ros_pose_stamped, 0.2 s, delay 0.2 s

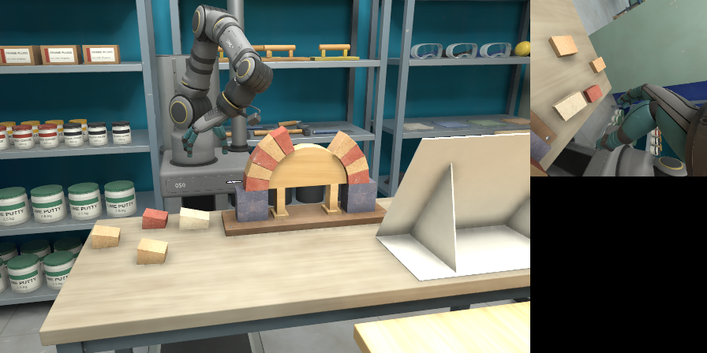R 365 33 188, -39 -1 -92, 1 -100 0, 70, tips 12 -2 105, 17 81 105, 3 81 105. Base. Camera 1329 -2 423, -94 17 -30, 18 98 -1
pose: {position: {x: 0.3651, y: 0.0327, z: 0.1880}, orientation: {x: 0.980, y: 0.004, z: -0.198, w: 0.003}}
gripper: {position: 0.0698}
thumb: {thumb_x: 0.0124, thumb_y: -0.0017, thumb_z: 0.1047}
index: {index_x: 0.0174, index_y: 0.0807, index_z: 0.1054}
middle: {middle_x: 0.0034, middle_y: 0.0808, middle_z: 0.1050}
base: {forward: 0.0000, left: 0.0000, turn_left: 0.000}

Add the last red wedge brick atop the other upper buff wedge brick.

pose: {position: {x: 0.3555, y: -0.0326, z: 0.1504}, orientation: {x: 0.914, y: -0.333, z: -0.220, w: -0.078}}
gripper: {position: 0.0700}
thumb: {thumb_x: 0.0124, thumb_y: -0.0024, thumb_z: 0.1047}
index: {index_x: 0.0174, index_y: 0.0806, index_z: 0.1054}
base: {forward: 0.0000, left: -0.0002, turn_left: 0.000}
